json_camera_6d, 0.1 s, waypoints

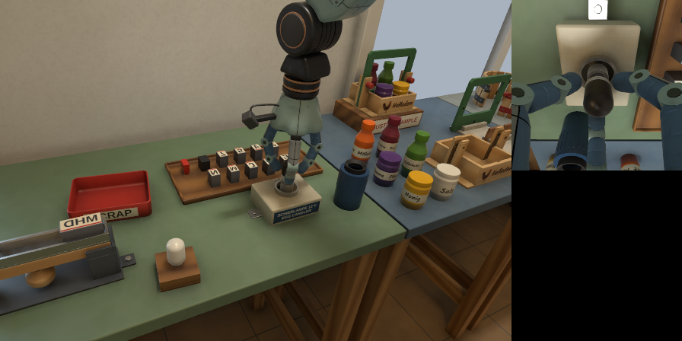R 63 -2 674, -7 83 55, 6 -55 83, 34, tips 0 -25 147, 22 13 146, -22 13 147. Base. Camera 453, 6 -83 -55
{"arm": {"position": [0.063, -0.002, 0.674], "rotation": [-0.996, -0.090, 0.018, 0.065, -0.548, 0.834], "gripper": 0.034, "thumb": [0.000, -0.025, 0.147], "index": [0.022, 0.013, 0.146], "middle": [-0.022, 0.013, 0.147]}, "base": [0.000, 0.000, 0.000]}

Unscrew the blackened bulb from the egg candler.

{"arm": {"position": [0.063, -0.003, 0.674], "rotation": [-0.864, -0.324, 0.386, 0.500, -0.449, 0.740], "gripper": 0.035, "thumb": [0.000, -0.026, 0.146], "index": [0.023, 0.013, 0.146], "middle": [-0.022, 0.013, 0.147]}, "base": [0.000, 0.000, 0.000]}
